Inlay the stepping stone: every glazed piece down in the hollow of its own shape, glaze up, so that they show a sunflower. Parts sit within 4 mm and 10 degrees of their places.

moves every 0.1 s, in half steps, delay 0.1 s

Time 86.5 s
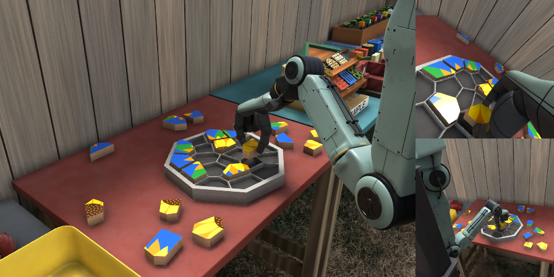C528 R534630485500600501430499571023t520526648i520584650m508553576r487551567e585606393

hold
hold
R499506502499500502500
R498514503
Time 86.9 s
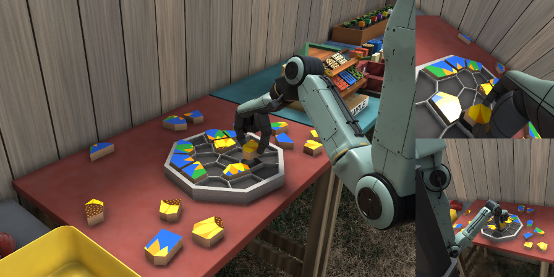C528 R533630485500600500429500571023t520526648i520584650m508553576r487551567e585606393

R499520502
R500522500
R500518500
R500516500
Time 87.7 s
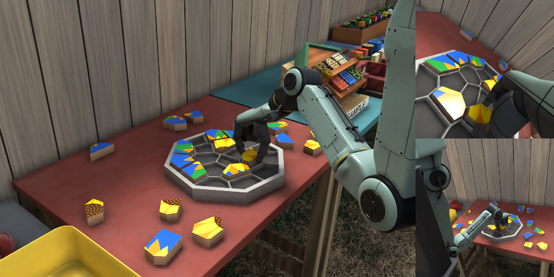C528 R533637486500600500429500571023t520526648i520584650m508553576r487551567e586606391

R500502500
hold
hold
R500500500t502514497i502486497m500501499r500501500
R500502500t501505499i501495499m500501500
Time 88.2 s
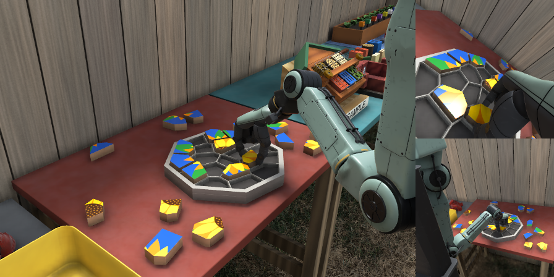C528 R533638486500600500429500571023t520526648i520584650m508553576r487551567e586606390

Rt500499500i500501500m500499500r500499500
Rm500499501r500499500
Ri500501500
R500498500t500499500
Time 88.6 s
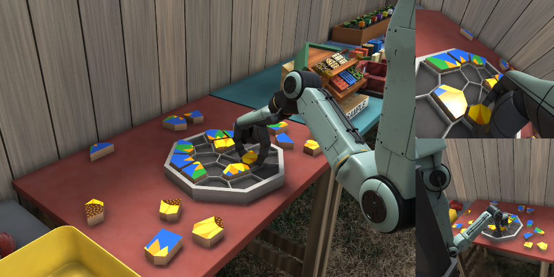C528 R533639486500600500429500571026t520524649i520585650m508553576r487550567e586606390

R500494500t500497500i500503500
R499488502t500493500i500508500m500500504r500499503
R500480504501500498500t500491500i500511500m500500507r500499506
R500474514t500490500i500511500m500499508r500498508
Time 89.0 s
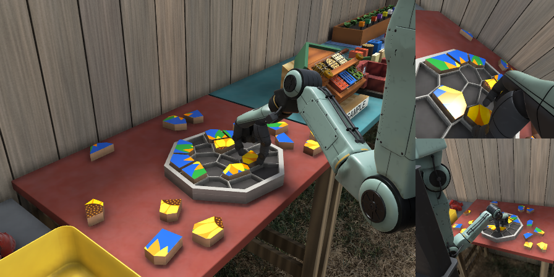C528 R533637486499600500429500571031t520521649i520589650m508553578r487550568e586606391

R500478540502500497500t500490500i500510500m500500507r500499507
R500484567505500496500t500489500i500510500m500500505r500500506
R500488590506500494500t500489500i500510500m500500504
R500490604507500493500t500491500i500509500r500500502
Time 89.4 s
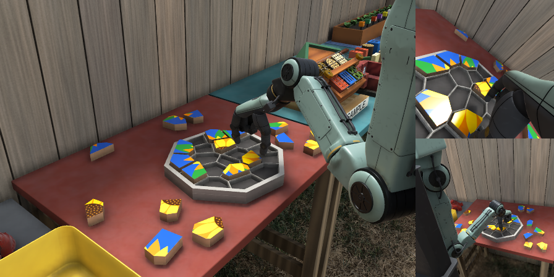C528 R533633494502600502429500571050t520508649i520603650m508552587r487548577e583606399

R501494610507500493500t500495500
R501498610507500493500
R501502610510500492500
R501506610510500492500
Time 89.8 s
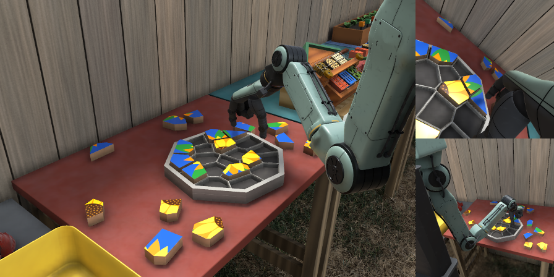C528 R534632518507600506429501570063t520500649i520612650m508552589r487548579e577604420

R499512602509500494500
R500516590509502494500
R501524562
R500528533506500499500
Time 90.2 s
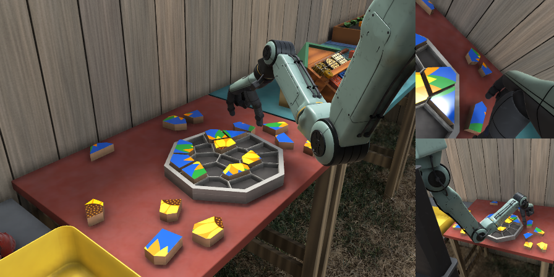C528 R534634541513598512429501571063t520500649i520612650m508552589r487548579e573599436

R501522513
R501512503
R498508499
R498504499
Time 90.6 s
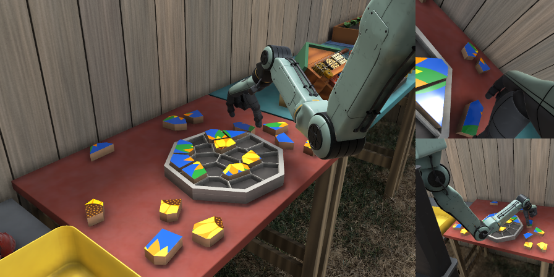C528 R535638546514598514429500571063t520500649i520612650m508552589r487548579e572598439

hold
hold
R501510498500502500500t500504500i500498500
R500522500t500505500i500496500
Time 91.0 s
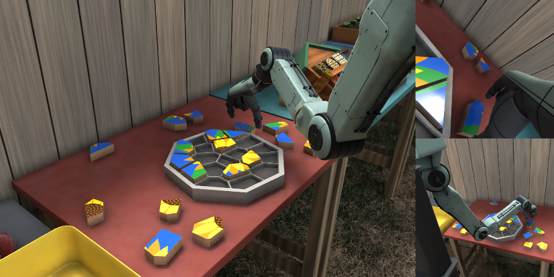C528 R534639546514598514429500571063t520500649i520612650m508552589r487548579e572598439

R500526500501502498500t500505500
R500524500t500505500i500496500
R500514500t500505500i500496500
R501504498t500505500
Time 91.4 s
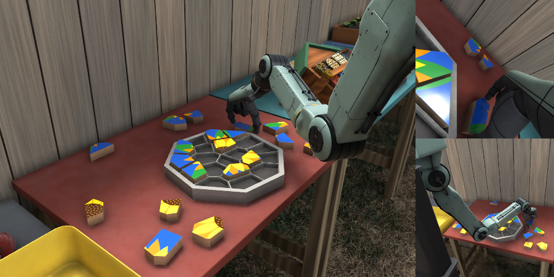C528 R534644546514598514430500572055t520506649i520607650m508552589r487548579e572599438

Rt500505500i500497500
R500500500t500505500i500496500
Rt500504500
Rt500502500i500499500
Rt500509500i500492500m500500498r500500498
Rt501516499i501485499m500499496r500500496
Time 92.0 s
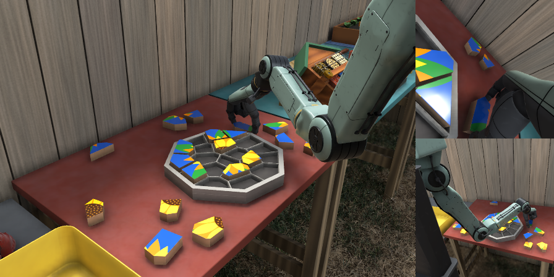C528 R534644546514598514430500572048t520511649i520604650m508552589r487548579e573599437

Rt500518499i501482499
Rt501519498i502481499m500500496r500500496
Rt501520498m500500496r500500497
R500498500m500500496r500500497
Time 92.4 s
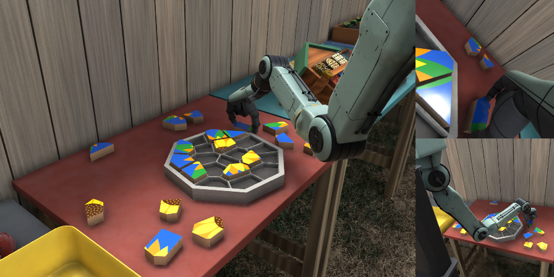C528 R534645546514598514430500572045t519512649i520602650m508551585r487548575e573599437

R500492500t501519498m500500496r500501497
R500482500
R500458496500498500500m500500496r500501497
R499440487500496500500
